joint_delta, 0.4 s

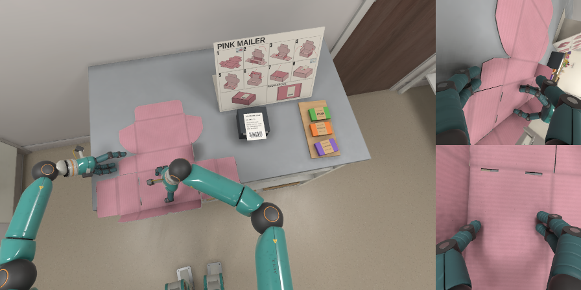R joints 77 31 -63 74 -92 71 -134, 522 19 882, -1 40 -91, 99 12 4, 93, tips 0 -55 146, 12 54 147, -12 55 146. L joints 74 46 -62 46 -52 64 -77, 644 179 918, 19 -73 -66, 17 -64 75, 92, tips 0 55 146, 12 -54 147, -12 -54 147. Torso joints 482. Base. Camera 341 -154 1852, 30 -7 -95, -18 -98 1

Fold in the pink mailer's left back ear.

R495498498498497494497499t500500500i500501500m500499500 L500498501496501501497499t500499500i500500500m500500500 B500500500
